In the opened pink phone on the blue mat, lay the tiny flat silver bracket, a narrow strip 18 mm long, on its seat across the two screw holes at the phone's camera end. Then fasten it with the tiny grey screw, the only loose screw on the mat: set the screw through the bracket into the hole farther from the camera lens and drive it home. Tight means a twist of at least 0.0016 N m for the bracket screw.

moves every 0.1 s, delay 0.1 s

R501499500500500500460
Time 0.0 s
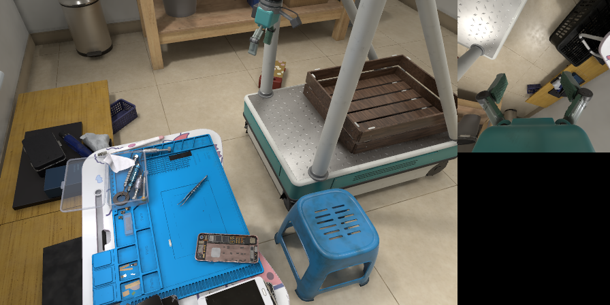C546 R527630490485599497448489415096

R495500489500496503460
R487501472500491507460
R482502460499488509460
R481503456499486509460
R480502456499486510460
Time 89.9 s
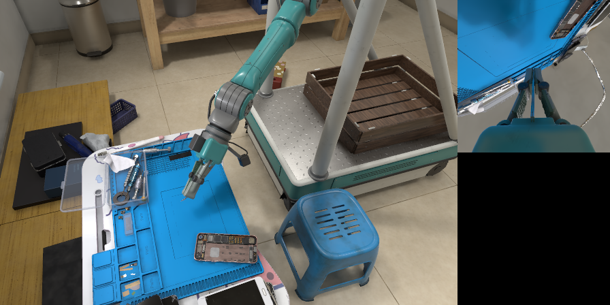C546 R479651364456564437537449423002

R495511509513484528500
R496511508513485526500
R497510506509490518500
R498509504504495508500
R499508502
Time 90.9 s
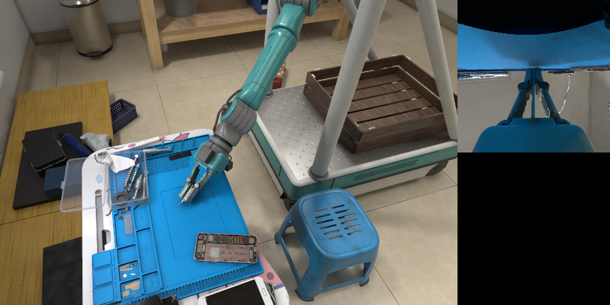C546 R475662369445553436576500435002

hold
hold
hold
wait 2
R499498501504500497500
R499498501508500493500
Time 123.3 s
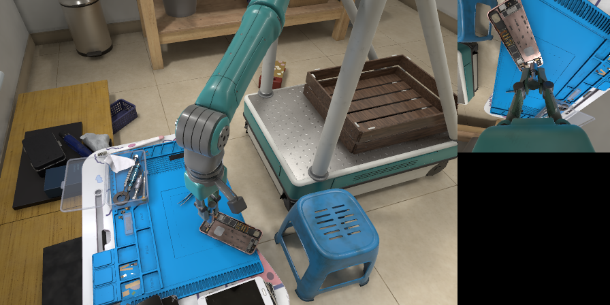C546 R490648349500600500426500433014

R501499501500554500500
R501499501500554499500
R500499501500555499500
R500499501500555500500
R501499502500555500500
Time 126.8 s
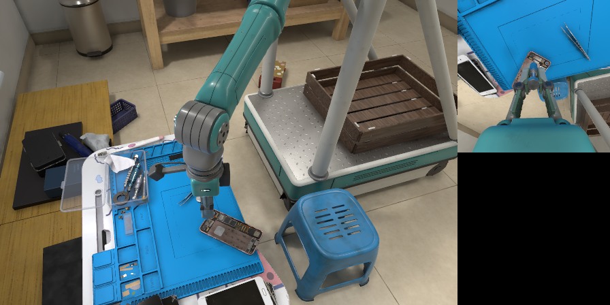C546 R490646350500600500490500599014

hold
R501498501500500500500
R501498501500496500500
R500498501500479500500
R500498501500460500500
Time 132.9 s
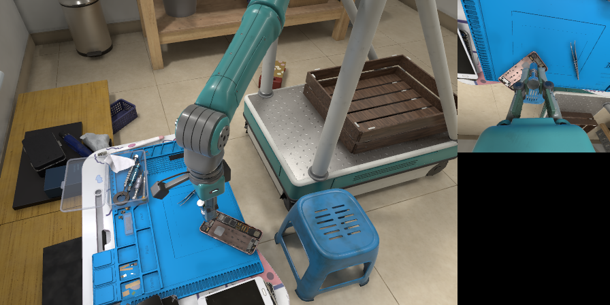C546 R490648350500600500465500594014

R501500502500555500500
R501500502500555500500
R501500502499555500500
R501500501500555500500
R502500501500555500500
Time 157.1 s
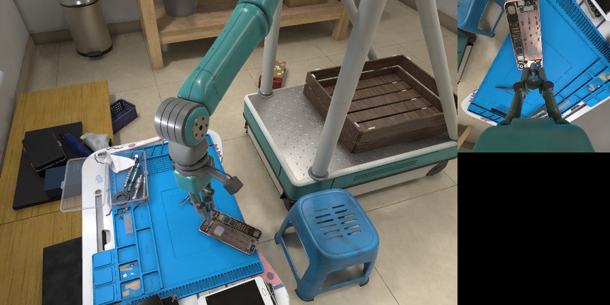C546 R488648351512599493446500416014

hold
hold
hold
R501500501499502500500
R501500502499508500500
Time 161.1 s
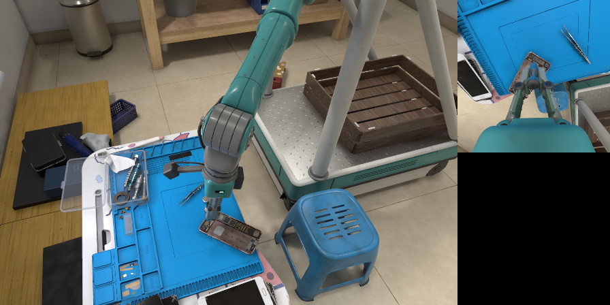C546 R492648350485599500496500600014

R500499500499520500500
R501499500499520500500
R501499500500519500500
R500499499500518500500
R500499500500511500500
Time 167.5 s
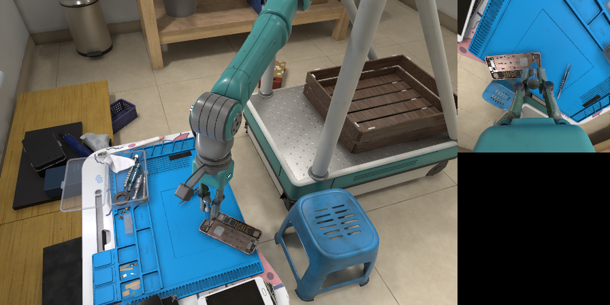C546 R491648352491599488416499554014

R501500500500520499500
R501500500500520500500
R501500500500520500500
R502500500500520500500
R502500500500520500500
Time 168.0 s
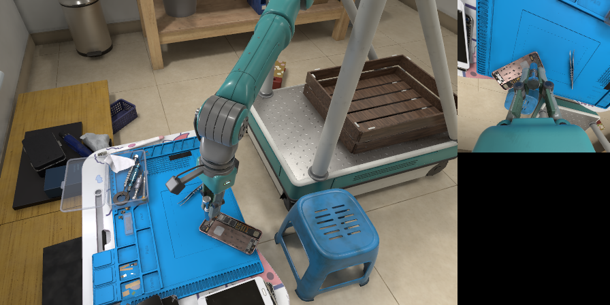C546 R491648351488599492441500581014

R501500500500520500500
R501500500500520500500
R501500500500520500500
R501500500499520500500
R501500500499520500500
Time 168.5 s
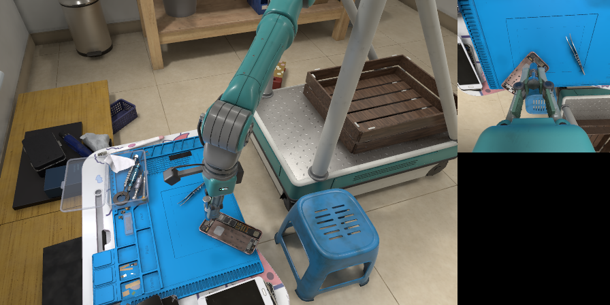C546 R492648351485599497474499597014

R500500500500520500500
R500500500500520499500
R500500500500520500500
R501500500500520500500
R501500500500520500500
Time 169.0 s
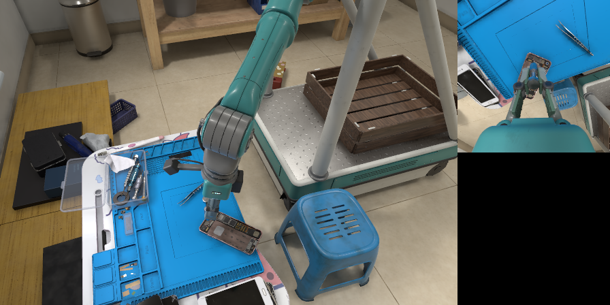C546 R492648350485599501507500600014

R500500500500520500500
R500500500500518500500
R501499501500511500500
hold
hold
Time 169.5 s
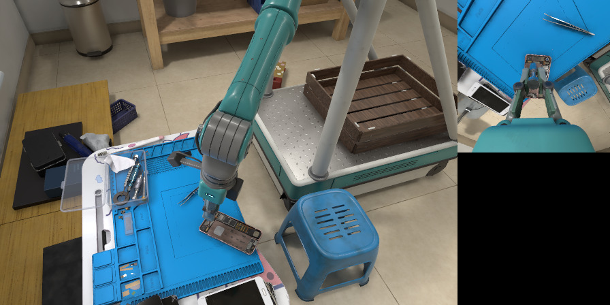C546 R492648349486599506538500592014

hold
R500497501
R500495501500497499500
R501495502500480500500
R501497504500461500500
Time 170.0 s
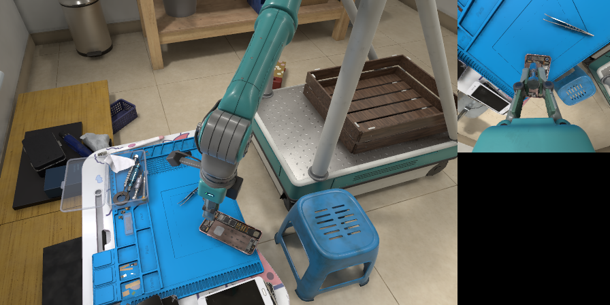C546 R492647349486599505533499594014

R501498504499453500500
R500498504499451500500
R499499504500451500500
R498499504500451500500
R498499503500451500500
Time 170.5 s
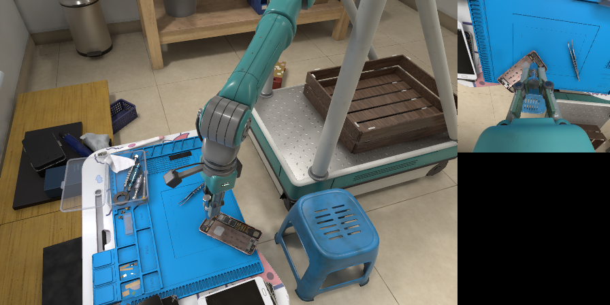C546 R492647351488599493448500585014

R498499503500454500500
R498499502500471500500
hold
hold
hold
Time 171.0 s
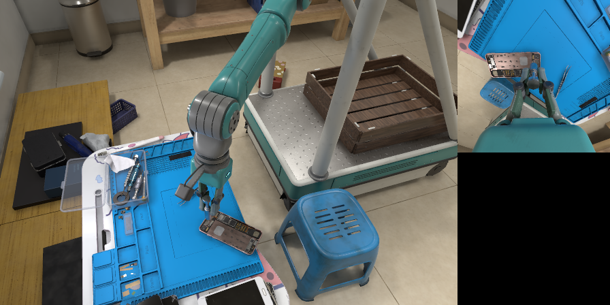C546 R491648352493599487412500547014

R501499500
hold
R501499500
R500500501
R500500501
hold
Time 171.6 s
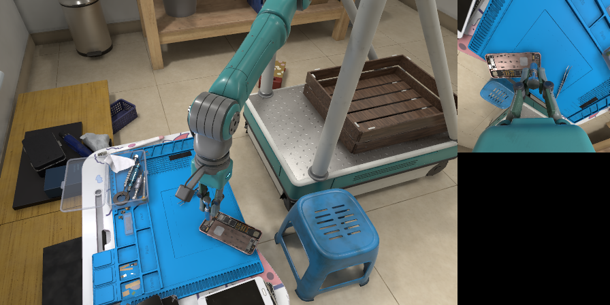C546 R491648352493599488412500547014

hold
R501499500
R501500500500501500500
R501500500500507500500
R501500500499514500500
R502500501499518500500
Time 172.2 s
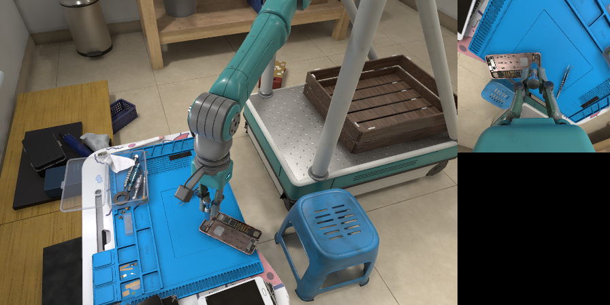C546 R491648352493599488413500549014

R502500501500519500500
R502500500500519500500
R501500500500518500500
R501500500500518500500
R501500500500519500500
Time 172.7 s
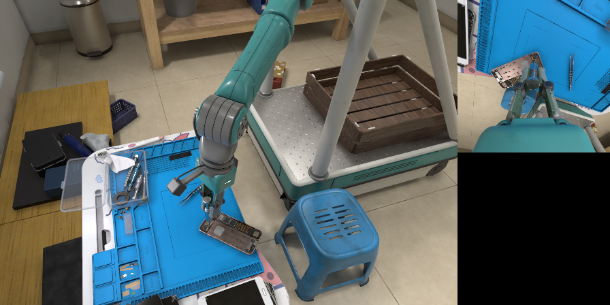C546 R491648351489599490436500577014

R501500500500519500500
R501500500500518500500
R502500500500518500500
R502500501500519500500
R501500501500519500500
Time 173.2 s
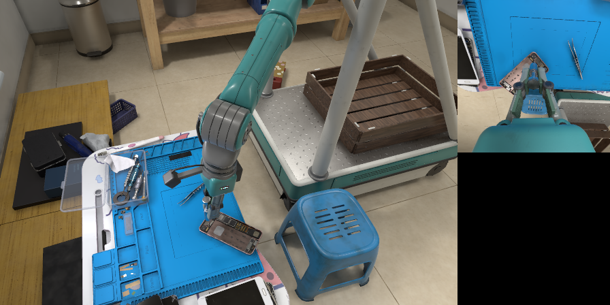C546 R492648350486599495465500594014

R500500500500518500500
R500500500500518500500
R501500500500518500500
R501500501500519500500
R500499500500519500500
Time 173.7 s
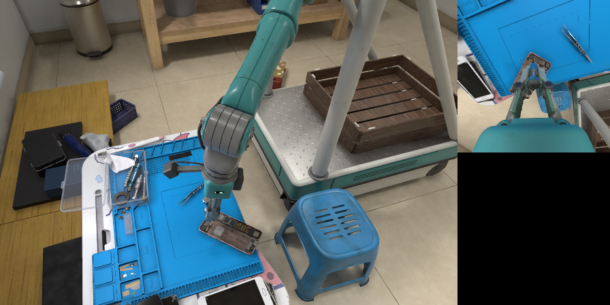C546 R492648350485599500499500600014

R500499500500518500500
R500499500500518500500
R500499500500518500500
R501499501500517500500
R501499501500510500500
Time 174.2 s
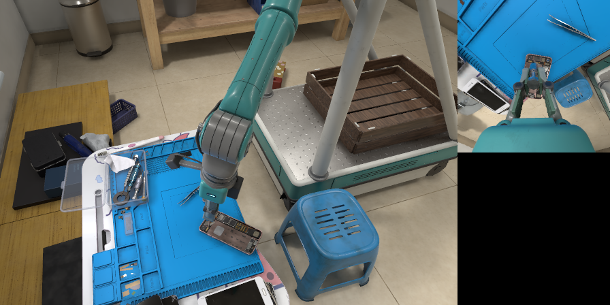C546 R492648349486599505533500594014

hold
hold
R501497501
R501494502500497500500
R502494503500479500500
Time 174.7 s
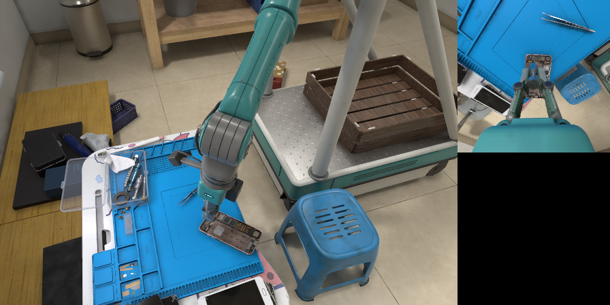C546 R492648349486599506542500591014

R503497504500460500500
R504499505500451500500
R504498505500450500500
R503499505500450500500
R503499504500450500500
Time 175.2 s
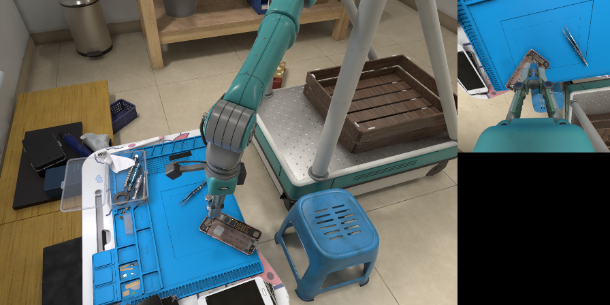C546 R493647351486599498484500599014

R502499503500450500500
R501499503500453500500
R501500502500470500500
R501501501
R500500501
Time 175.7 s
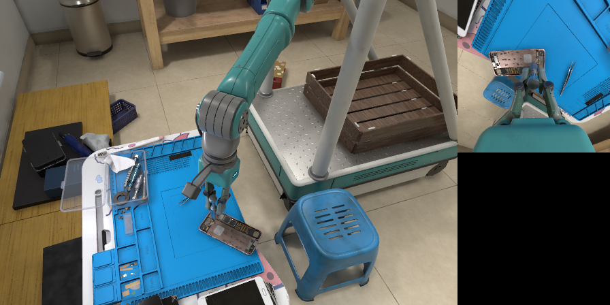C546 R494648352493599487412500548014

R500499501
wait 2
R500499501
R500500501
R500499502
R500498503
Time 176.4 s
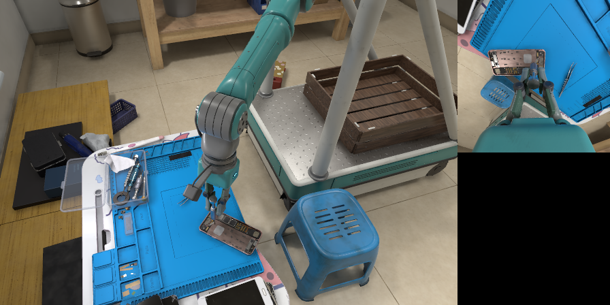C546 R494649353493599488412500547014

R500499504
R500499503
R499498502
hold
hold
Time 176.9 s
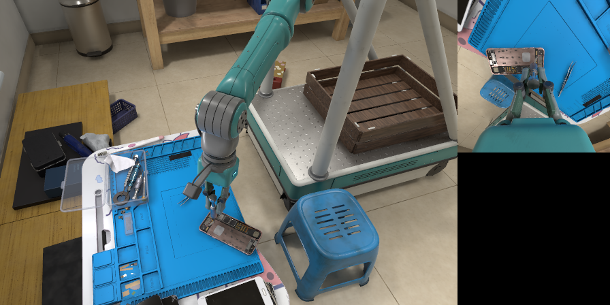C546 R494649354493599488412500547014

hold
R500497501
hold
hold
R500498501
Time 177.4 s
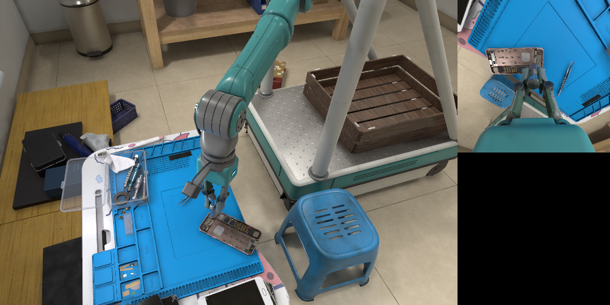C546 R493648354493599488412500547014

hold
hold
R500499501
hold
hold
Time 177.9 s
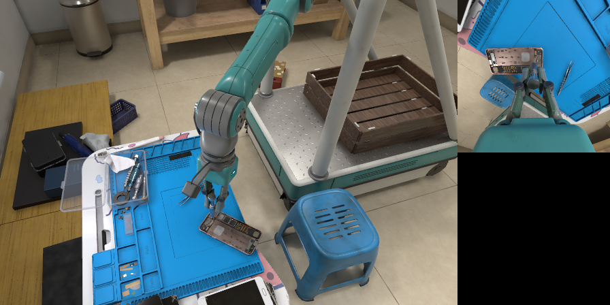C546 R493648354493599488412500547014

hold
hold
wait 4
R499499501
hold
hold
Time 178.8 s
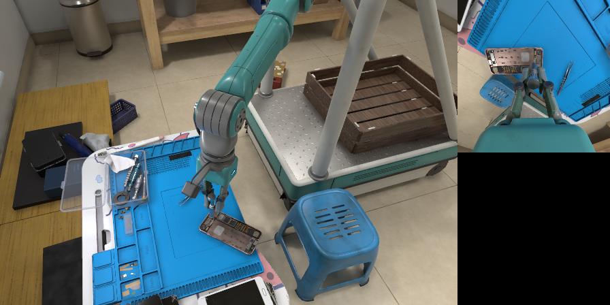C546 R493648354493599488412500547014

hold
R501498501
R501497501
R502497503
R502498504
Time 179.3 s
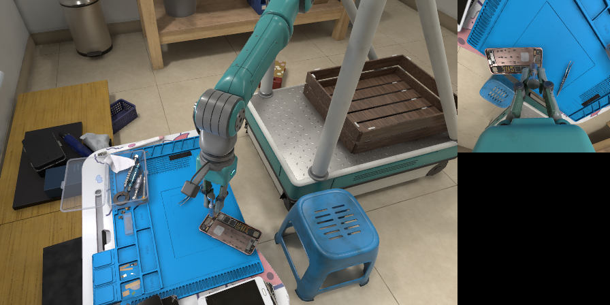C546 R493648354493599488412500547014

R502500503
R501500502
R501500501
hold
hold
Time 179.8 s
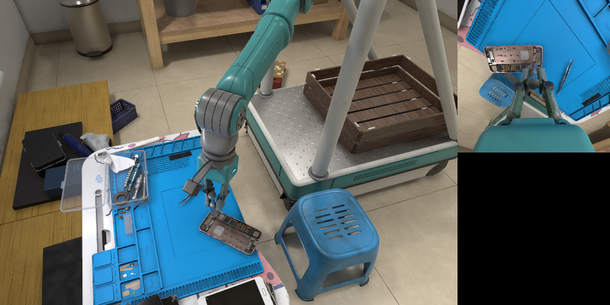C546 R493648355493599488412500547014

hold
hold
R500499500
hold
R499499499
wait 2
R499499500
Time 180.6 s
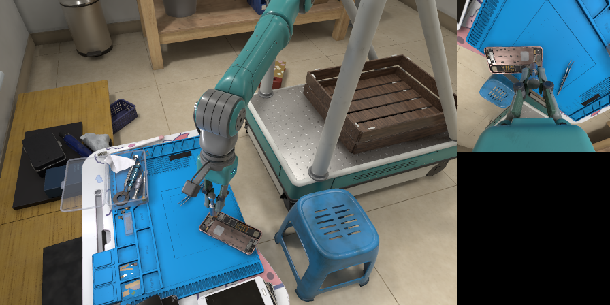C546 R493648355493599488412500547014

hold
hold
R500499500
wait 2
R501497501499500501500
R501496501498500501500
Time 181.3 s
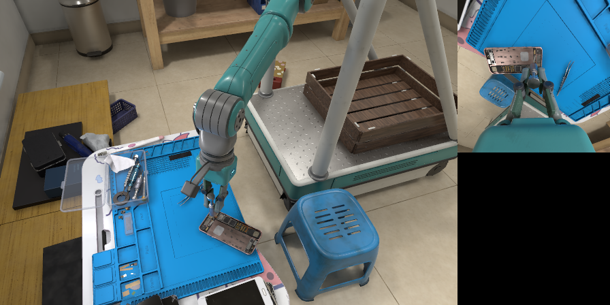C546 R493648355493599488412500547014

R498497496
R495498490
R496498492
R499499497
R501500500
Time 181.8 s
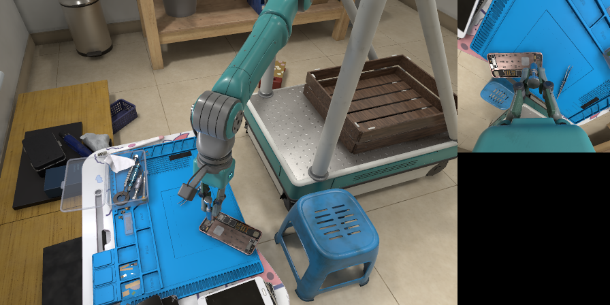C546 R492648352493599486412500547014

R501500501
hold
hold
hold
R500497500
hold
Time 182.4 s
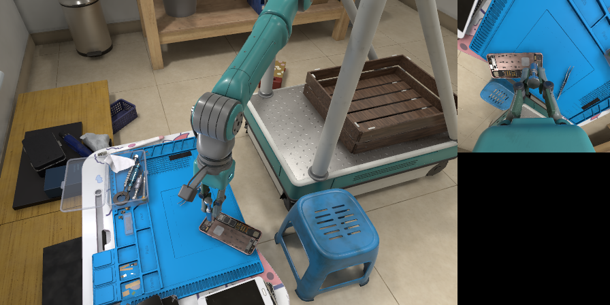C546 R492649352493599486412500547014

R500497501
R500498501
R500499501
hold
R500499501
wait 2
